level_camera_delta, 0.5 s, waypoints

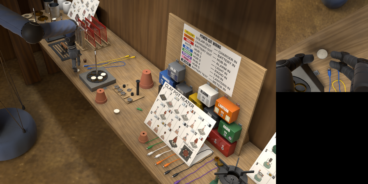R -443 1399 2006, 7 100 0, -6 0 100, 44, tips 0 -34 159, 15 32 160, -15 32 160. Base. Camera 1439, 1 63 78, 100 -1 0

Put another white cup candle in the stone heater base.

R501529500500500500501t500500500i500500500m500500500 B500500500
